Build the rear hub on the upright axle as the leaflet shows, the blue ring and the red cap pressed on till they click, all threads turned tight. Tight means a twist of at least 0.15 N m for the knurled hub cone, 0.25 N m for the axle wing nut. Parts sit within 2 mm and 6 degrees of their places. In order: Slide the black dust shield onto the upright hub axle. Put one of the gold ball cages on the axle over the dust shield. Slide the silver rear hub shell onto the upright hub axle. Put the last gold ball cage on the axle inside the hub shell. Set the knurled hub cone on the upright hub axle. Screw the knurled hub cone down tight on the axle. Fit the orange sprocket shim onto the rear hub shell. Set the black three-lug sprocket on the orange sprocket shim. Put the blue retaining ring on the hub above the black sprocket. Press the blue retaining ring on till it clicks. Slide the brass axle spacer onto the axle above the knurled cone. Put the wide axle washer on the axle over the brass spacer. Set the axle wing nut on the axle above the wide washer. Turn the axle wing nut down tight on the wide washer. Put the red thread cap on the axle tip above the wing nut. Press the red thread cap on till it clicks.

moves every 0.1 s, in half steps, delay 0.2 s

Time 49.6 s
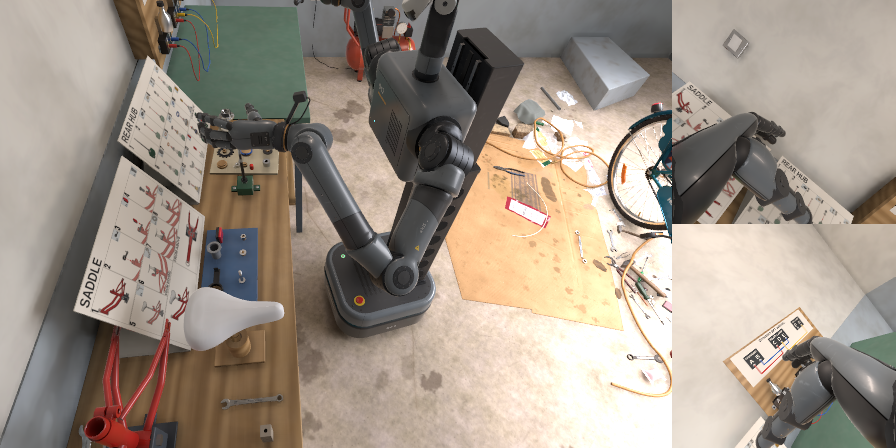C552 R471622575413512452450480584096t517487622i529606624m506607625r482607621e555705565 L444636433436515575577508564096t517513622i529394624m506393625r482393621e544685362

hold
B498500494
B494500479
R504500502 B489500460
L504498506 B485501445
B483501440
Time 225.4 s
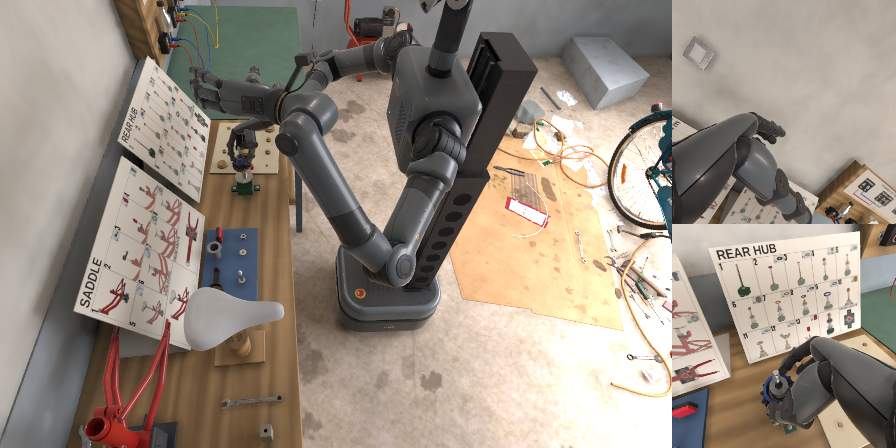C552 R439701469487580441416523549024t518518624i526574625m506545563r486542556e506678565 L450606426455515588589509545096t517513622i529394623m506393625r482393621e539670359

R502502498507498511500
R502502498507500509500
R500502500504500506500
R500502500502500504500
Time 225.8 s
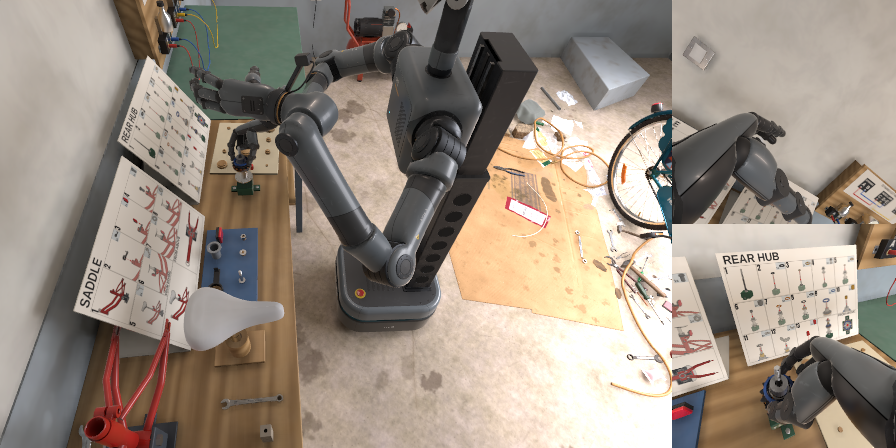C552 R440702469481581445414514550024t518519624i526574625m506545563r486542556e506678565 L450606426455515588589509545096t517513622i529394623m506393625r482393621e539670359

hold
hold
Rt500506499i499493499
Rt500502500i500498500
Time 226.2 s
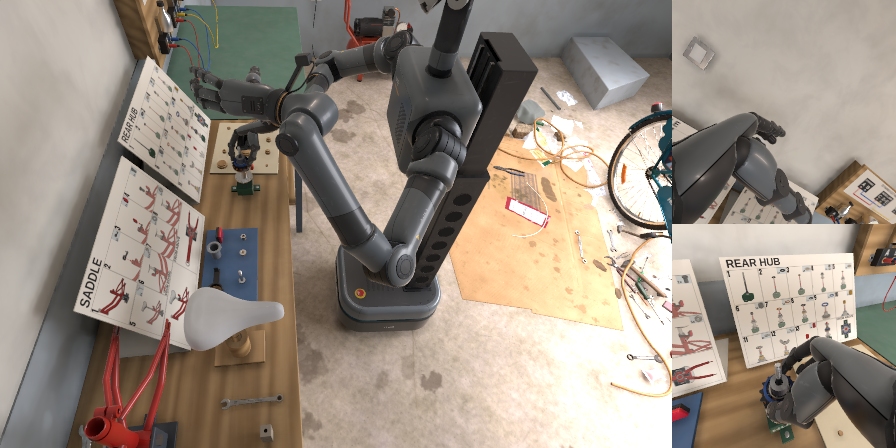C552 R440702469479582446414511550024t518519624i526574625m506545563r486542556e506679565 L450606426455515588589509545096t517513622i529394623m506393625r482393621e539670359

Rt500499500i500501500
Rt501499500i500501500
Rt501498500i500502500
hold
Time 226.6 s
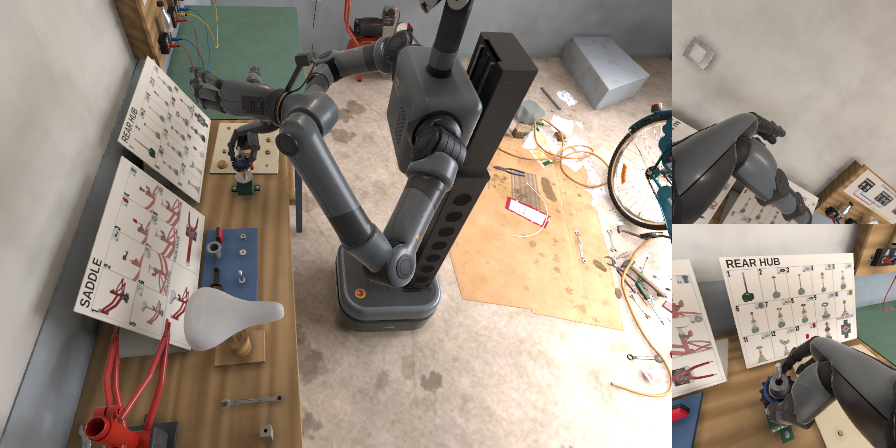C552 R440702469479582446414511550027t517517624i526575625m506545563r486542556e506679565 L450606426455515588589509545096t517513622i529394623m506393625r482393621e539670359

Rt500499500
R500496500
R500490500
R500484500502504502500m500500502r500499502
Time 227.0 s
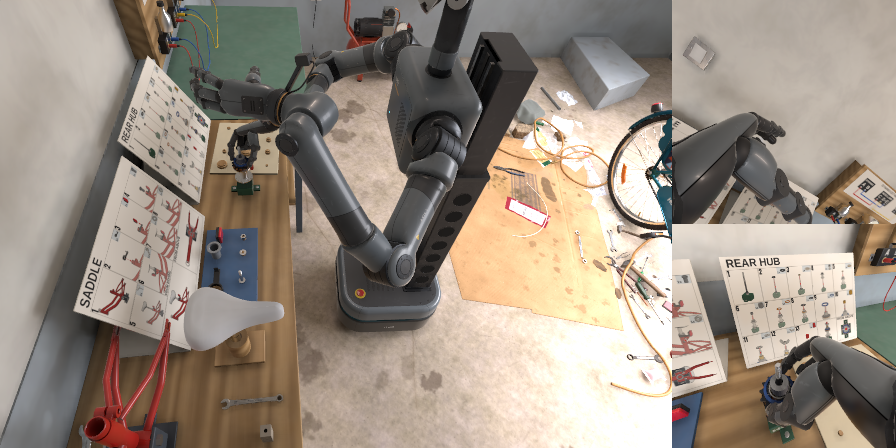C552 R440702469479582446414511550028t518516624i526576625m506545563r486542556e506679565 L450606426455515588589509545096t517513622i529394623m506393625r482393621e539670359

R500484502502506504500m500499506r500499505
R500490500m500498507r500499505
R500496500t499500500m500499507r500499506
Rm500500506r500499505
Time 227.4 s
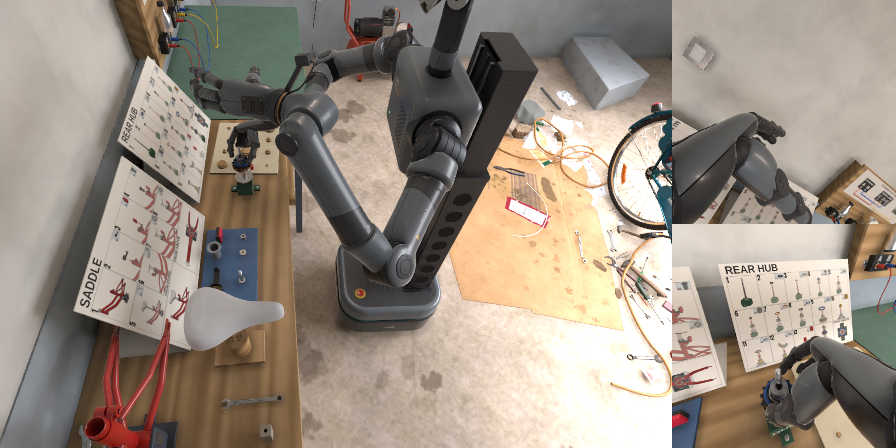C552 R440699469476582447415509552028t518516624i526576625m506544569r487541561e505678564 L450606426455515588589509545096t517513622i529394623m506393625r482393621e539670359

Rr500499504
Rt500503500i500498500r500500503
Rt500505500i500495500
R502502500502500502500t500505500
Rt500504500i500496500
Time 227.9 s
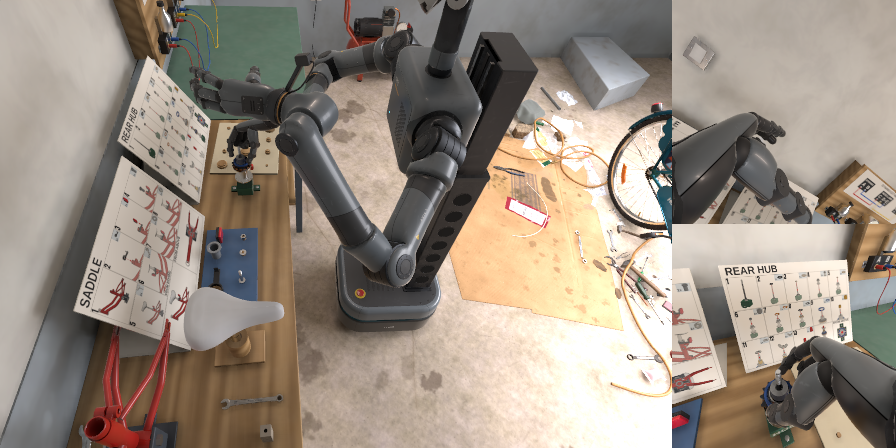C552 R440699469477582447415509552026t517517624i526575625m506544574r487540566e505678564 L450606426455515588589509545096t517513622i529394623m506393625r482393621e539670359

R502504500t500504500i500497500
R500508500t500507499i499493499r500500499
R500514500t500501500i500499500r500499500e500500502
R500516500t500504499i500496499r500500499
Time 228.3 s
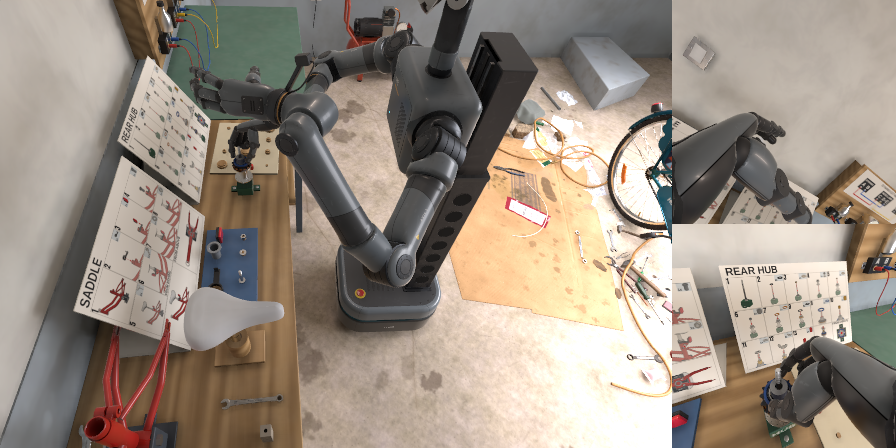C552 R440700470476582448415508553018t517522624i526570625m506544574r487540567e506678564 L450606426455515588589509545096t517513622i529394623m506393625r482393621e539670359

R500522502t500509498i499492498m500500497r500500497
R500528502t500512497i499489497
R500532500t500511498m500500497r500500497
R500532500t499508499i499491498m500500497r500500497
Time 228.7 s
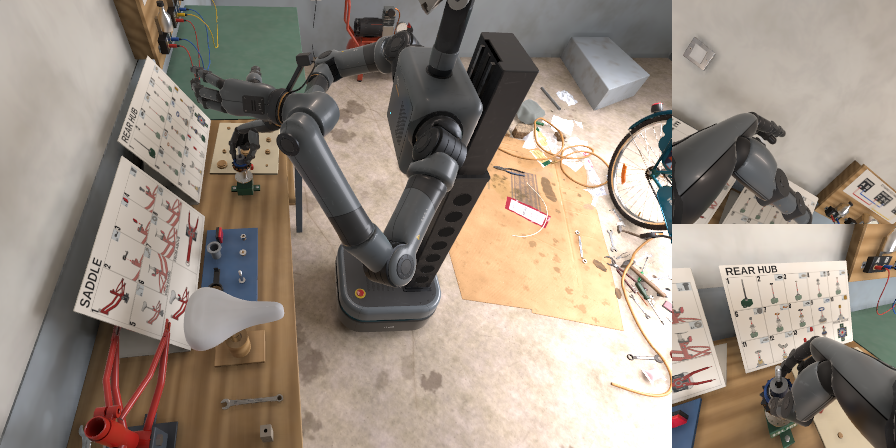C552 R440700469475581447415507552013t518526623i525568624m506544573r487540565e506678565 L451605426455515588589509545096t517513622i529394623m506393625r482393621e539670359

Rm500500497r500500497
Rt499506499i500492499m500500497r500500497
Rt498505499i499494499m500500497r500500497
Rt498504499i499495499
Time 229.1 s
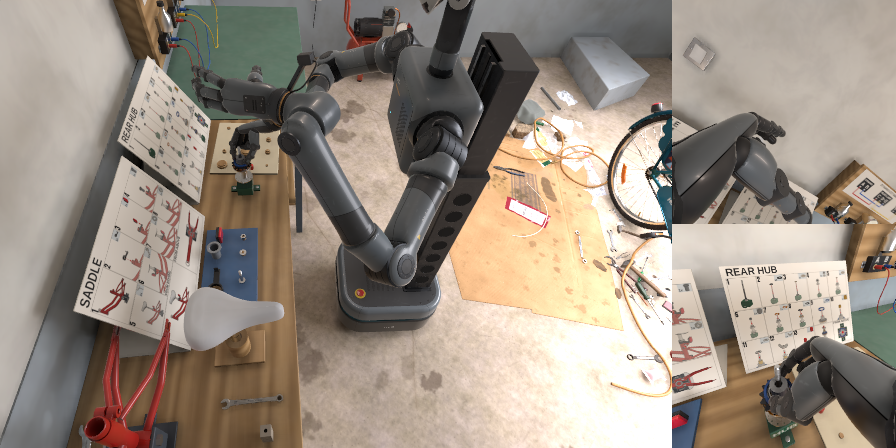C552 R440701470474581447415507552013t519526623i525568624m506544569r487540561e506679565 L451605426455515588589509545096t517513622i529394623m506393625r482393621e539670359

R498522500t498501500i500497500m500500501r500500501
R498510500t498498500i500501500m500500505r500500505
R498498500t498495501i500504501m500500506r500499506
R500488502t498495501m500500506r500500506
R509486515500502498500t498494501i501505501
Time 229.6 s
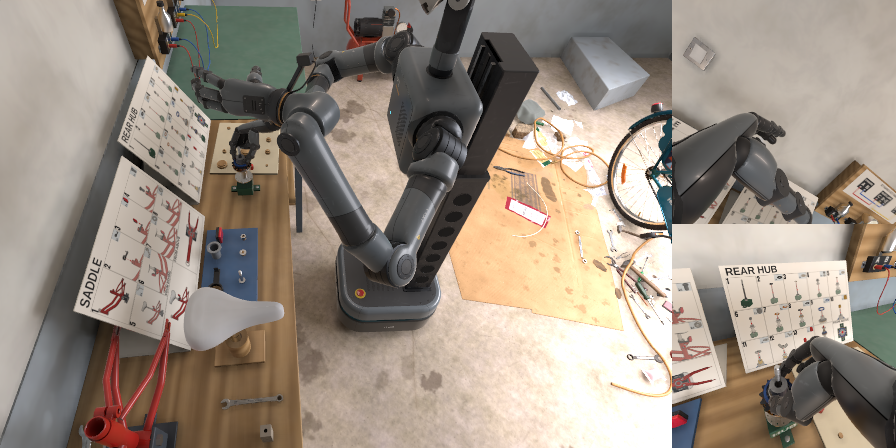C552 R440700470475582448415508552013t519526623i525567624m506544570r487540562e506679564 L451606426454515588589509545096t517513622i529394623m506393625r482393621e539670359

R515490533t499497500i500502500e514490531
R514504555498504500500t500499500e528490548
R508512573498506500500
R505518589496506498500t500501500i500499500 L500500504
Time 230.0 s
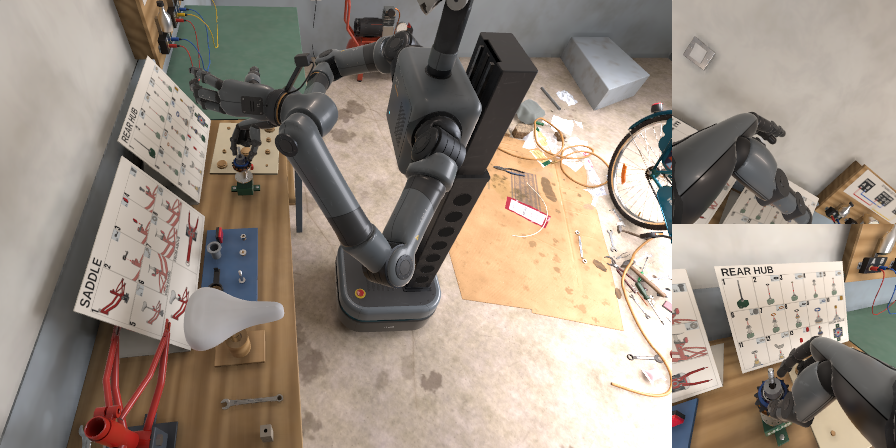C552 R442699474475582448416508553021t517520624i526572625m506544575r487540567e509677570 L450606425455515588589509545096t517513622i529394623m506393625r482393621e539670359

R504522601496506498500 L500500502
R502526608496508500500e571474574
R500528606498508500500e569464567
R498530606498508498500e568460559
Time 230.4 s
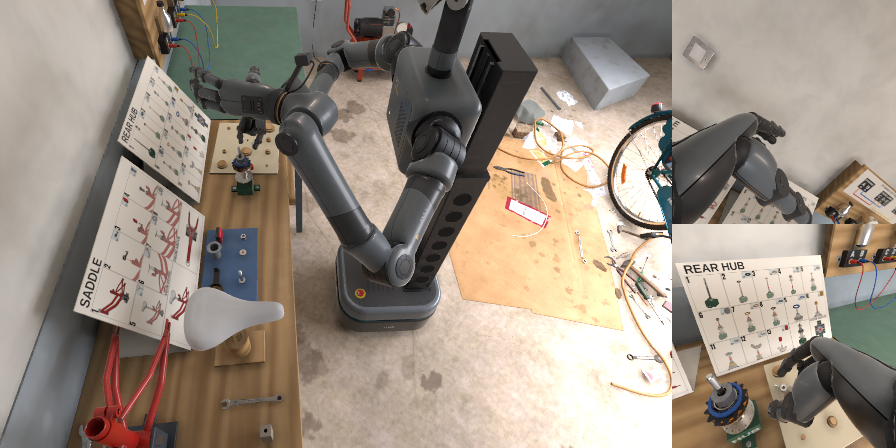C552 R443703494473581447419511557020t517521624i526571625m506544575r487540567e522674585 L450605426455515588589509545096t517513622i529394623m506393625r482393621e538670359

R498530604496508498500e568460551
R496530606496510500500e565458543
R496532608498510500500e559454537
R496534606498508498500
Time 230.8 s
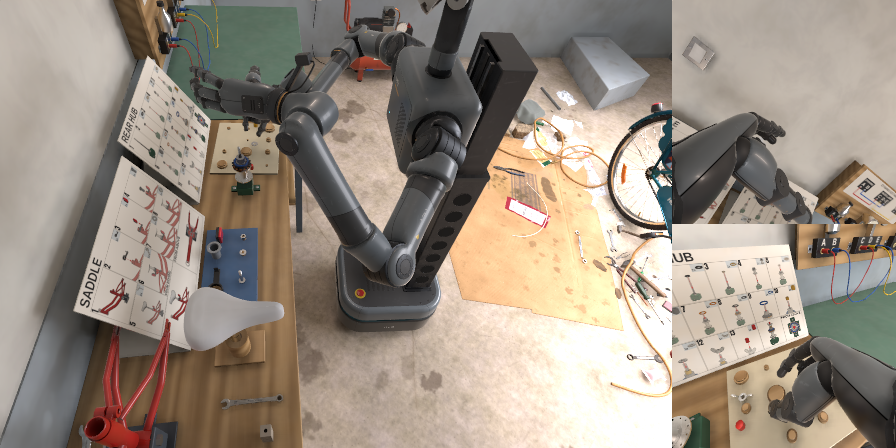C552 R442709517471580447422513562020t517521624i526571625m506544575r487540567e537665597 L450605426455515588589509545096t517513622i529394623m506393625r482393621e539670359

R494534602496508498500
R493532592496508500500
R494532580498506500500
R495528560500506500500
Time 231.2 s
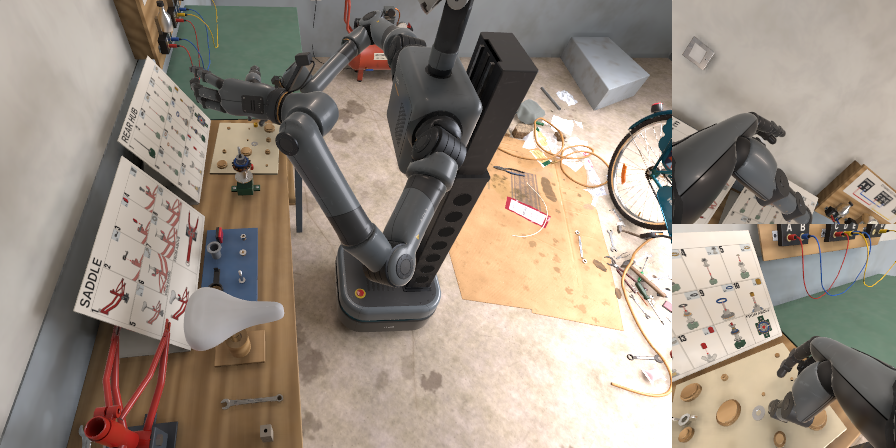C552 R441716539468579447427515566020t517521624i526571625m506544575r487540567e547657602 L450605426455515588589509545096t517513622i529394623m506393625r482393621e539670359

R496524546
R498516524500502500500 L500500498
hold
hold
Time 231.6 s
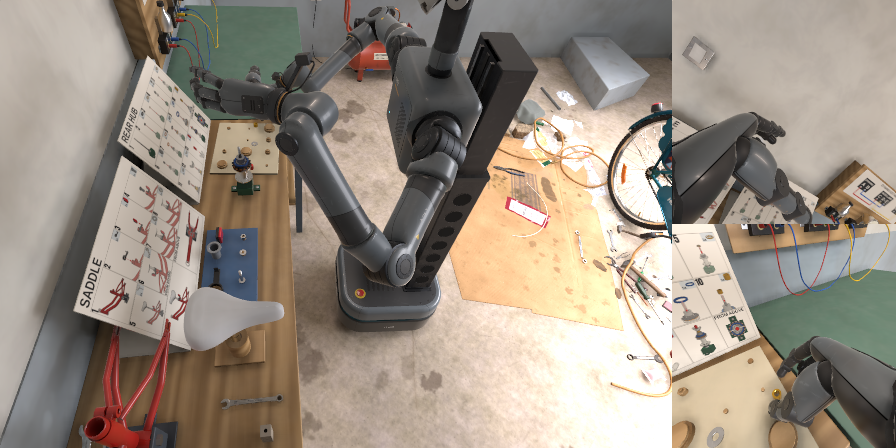C552 R440722551467578448429515568020t517521624i526571625m506544575r487540567e549656602 L450605426455515588589509545096t517513622i529394623m506393625r482393621e539670359

hold
R500500500
R498502500t500503500i500496500
R496508496502504498500t500504499i499495499
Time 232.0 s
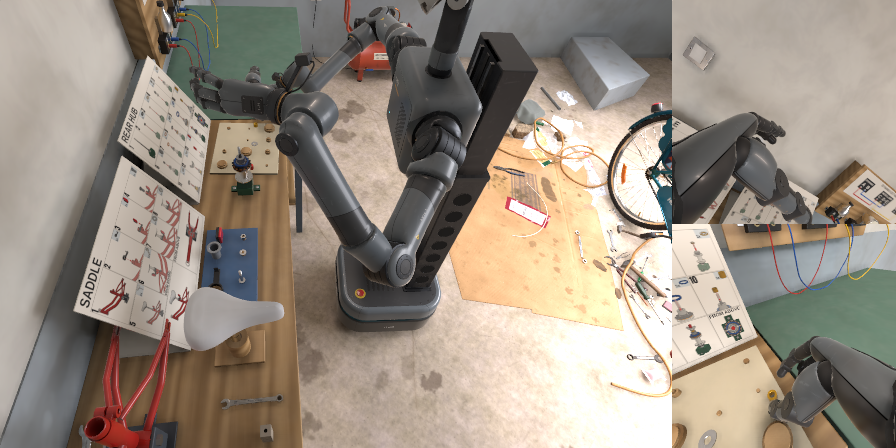C552 R440722551466578448429515569020t517521624i526571625m506544575r487540567e549656602 L450605426455515588589509545096t517513622i529394623m506393625r482393621e539670359

R495514490506506494500t501513498i499487497m500500498r500500498e484516495
R493520487506506494500t500501500i500499500m500501500r500500501e477522490
R493522485506504494500t500507499i499493499m500500499r500500499
R495520490t499496501i500505501m500500501r500500501
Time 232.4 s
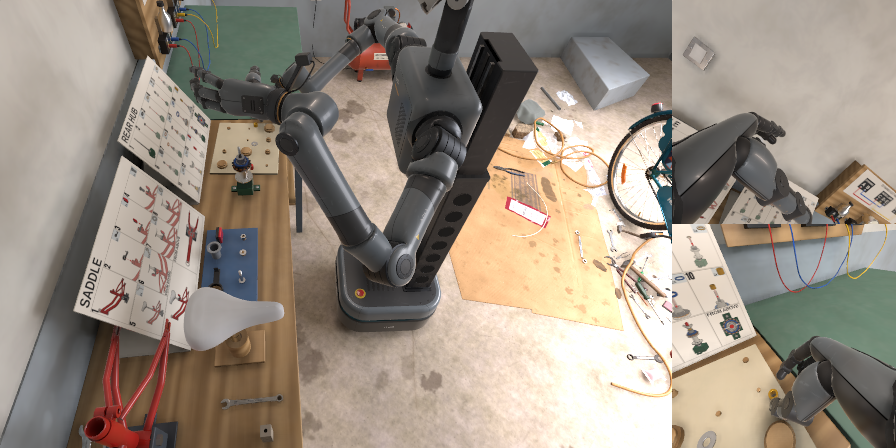C552 R439724550467580451431515571008t517529623i525562624m506544574r487540566e546659601 L450605426455515588589509545096t517513622i529394623m506393625r482393621e539670359

R496516494
Rt500496501
hold
R500500500
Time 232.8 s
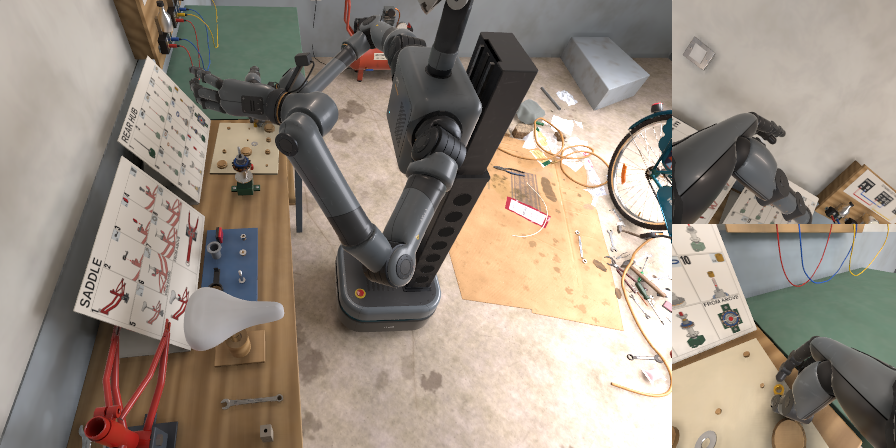C552 R438728548468582453432515572012t516527623i525566624m506544575r487540567e545663600 L450605426455515588589509545096t517513622i529394623m506393625r482393621e539670359

hold
Rt500504500i500498500
Rt500506500i500496500
Rt500506500
Rt500505500i500496500
Rt500505500i500496500
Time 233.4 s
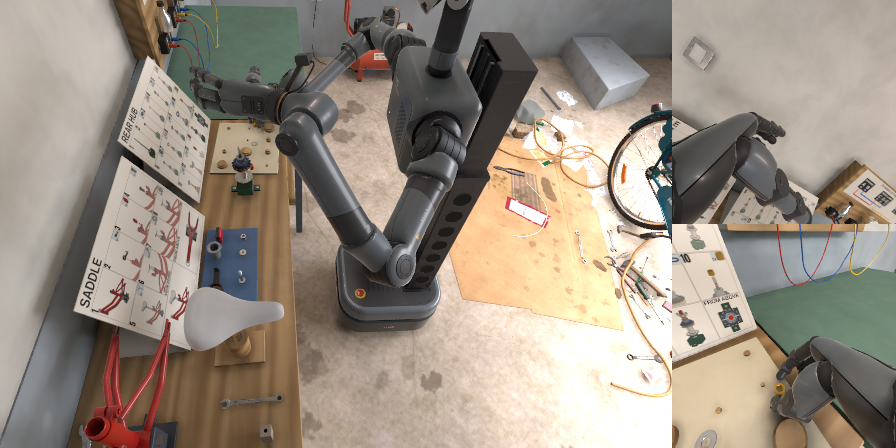C552 R438728548468582453432515572008t517530624i525564625m506544575r487540567e545663600 L450605426455515588589509545096t517513622i529394623m506393625r482393621e539670359

Rt500505500i500496500
Rt500501500i500496500
Rt501504499i500497499
Rt501508497i500494497m500500497r500500497
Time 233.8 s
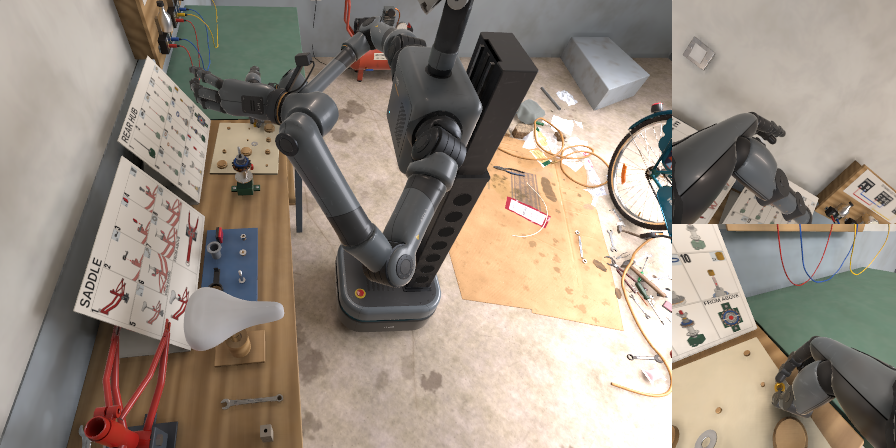C552 R438728548468582453432515572002t517534624i525561625m506544575r487540567e545663600 L450605426455515588589509545096t517513622i529394623m506393625r482393621e539670359

hold
Rt501508498i500493498m500500497r500500497
Rm500500497r500500497
Rm500500497r500500497
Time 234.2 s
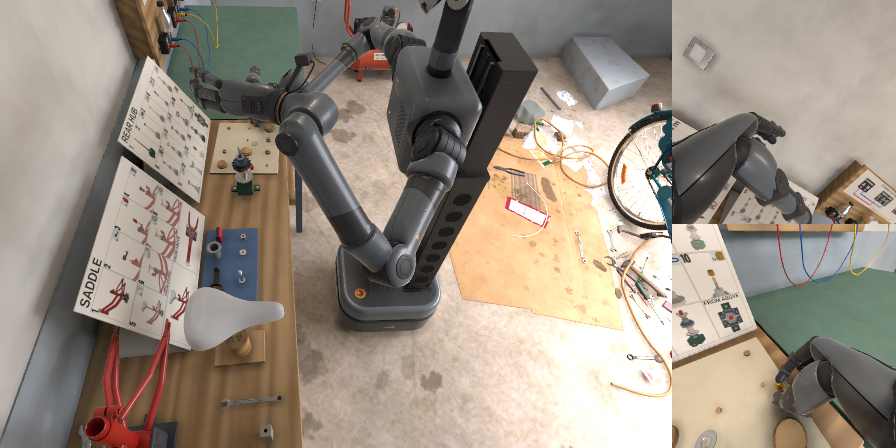C552 R438728548468582453432515572001t516535623i525561624m506544572r487540564e545663600 L450605426455515588589509545096t517513622i529394623m506393625r482393621e539670359

Ri499492498m500500497r500500497
hold
R500498500m500500497r500500497
R500486500
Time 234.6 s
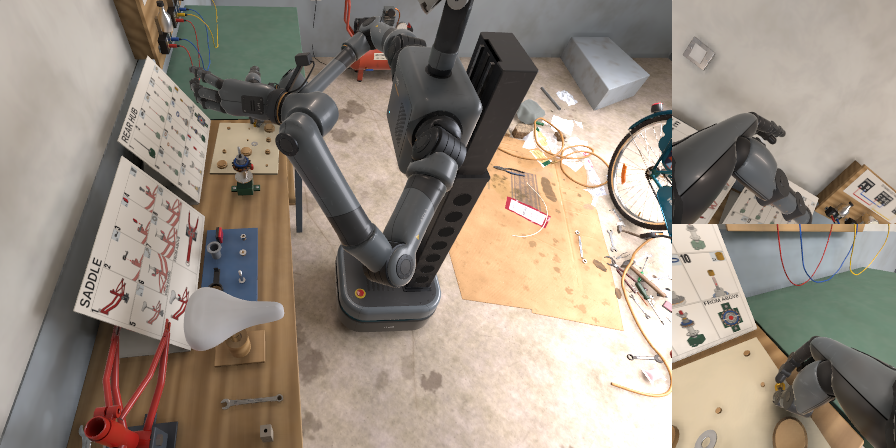C552 R438728548468582453432515572001t516535624i525560625m506544569r487540561e545663600 L450605426455515588589509545096t517513622i529394623m506393625r482393621e539670359

R500470496
R502460480500498500500m500501498r500501499
R501454460
R501450440500496500500
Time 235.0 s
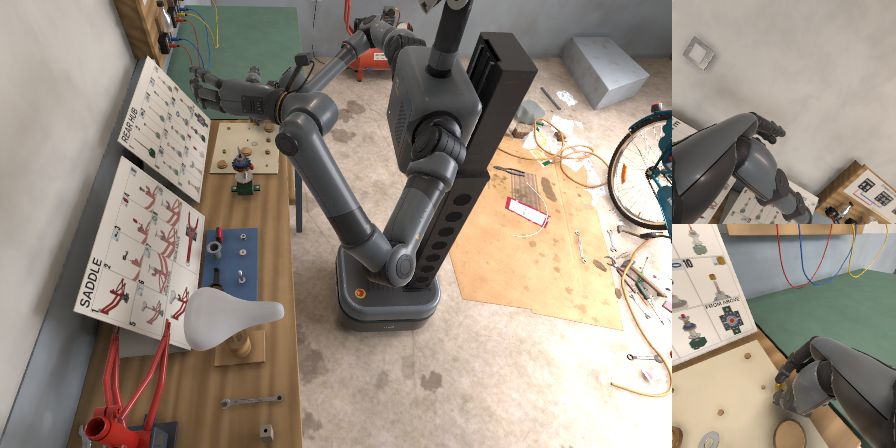C552 R438724548468582453432515572001t516535624i525560625m506544566r487540558e544661600 L450605426455515588589509545096t517513622i529394623m506393625r482393621e539670359

R500448426500494500500r500502499
R500446416500494500500e461512485
R501448414500494500500e455514481
R501448410500494500500e448522472
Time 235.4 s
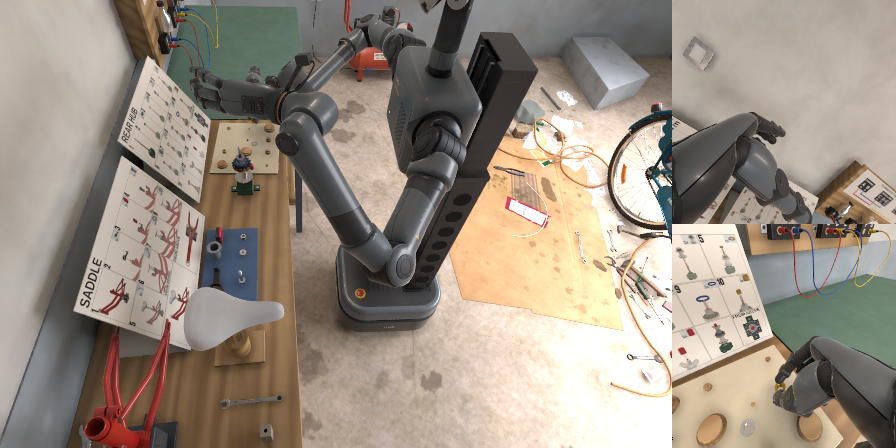C552 R438714534469582452430515570001t516535624i525560625m506545565r487542557e538662598 L450605426455515588589509545096t517513622i529394623m506393625r482393621e539670359

R501448408500494500500e444522468
R501448408500492500500e439520461
R501450408500492500500e437516457
R501452408500494500500
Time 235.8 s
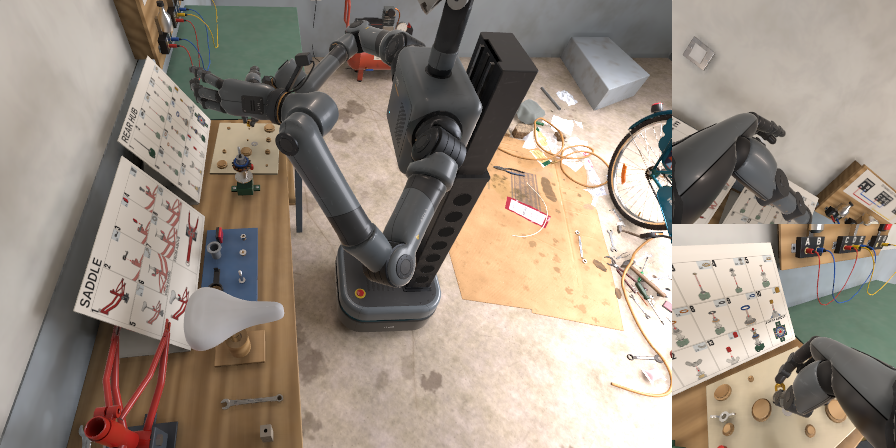C552 R439702515471582450427515567001t516535624i525560625m506545565r486543557e526666591 L450605426454515588589509545096t517513622i529394623m506393625r482393621e539670359

R501452408500494500500
R501456412500494500500
R501456414500494500500e440500439
R502460422500494500500e448492446
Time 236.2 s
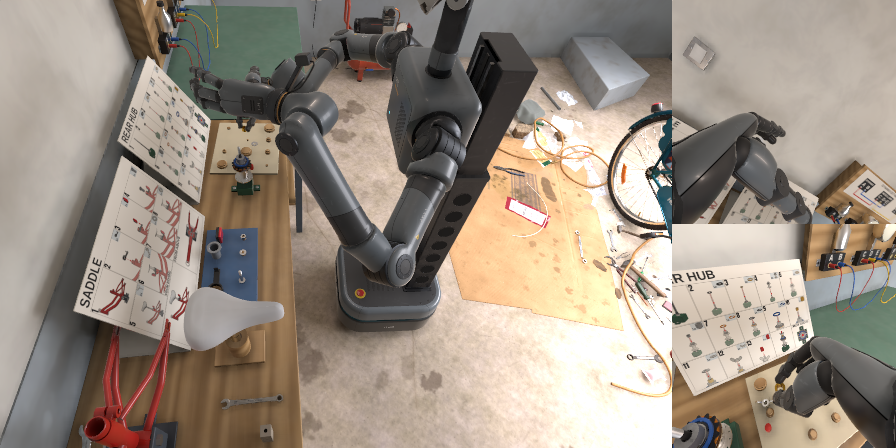C552 R439692495474582449424515563001t516535624i525560625m506545565r486543557e513670580 L450605426454515588589509545096t517513622i529394623m506393625r482393621e539670359

R501466434
R502472446498496500500
R501480458
R500488478
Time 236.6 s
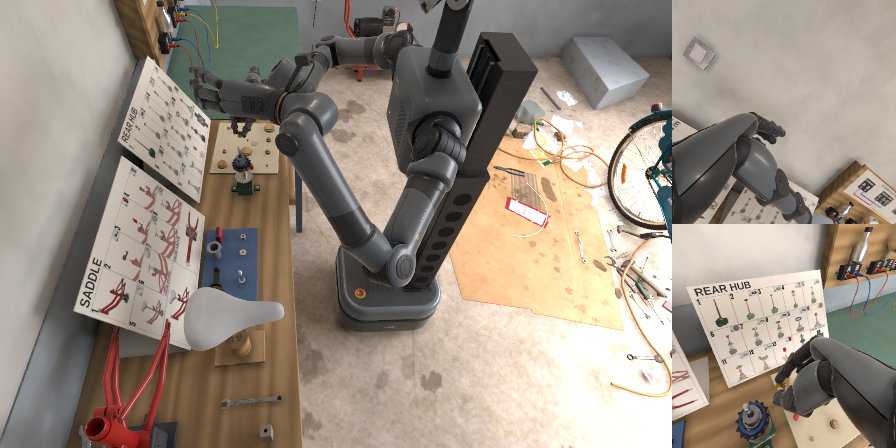C552 R439684479476582448422515560001t516535624i525560625m506545565r486543557e503668568 L450605425454515588589509545096t517513622i529394623m506393625r482393621e539670359

hold
R500498500t503508498
hold
R502500498
